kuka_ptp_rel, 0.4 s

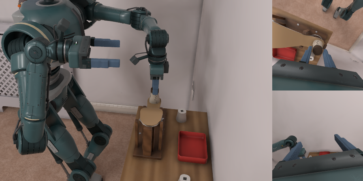R joints 23 41 35 143 -114 82 13, 403 -314 1259, 95 30 -7, 30 -96 0, 110. L joints 88 -5 -82 64 -95 97 -98, 480 -89 1006, -1 0 -100, -23 97 0, 38. Torso joints 411. Base. Camera 627 -955 1594, -21 80 -56, 97 25 0

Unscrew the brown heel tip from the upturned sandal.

L: PTP_REL {A1 0.58, A2 0.08, A3 -0.95, A4 0.16, A5 0.79, A6 -0.62, A7 -31.98}
L: GRIP(15.7)
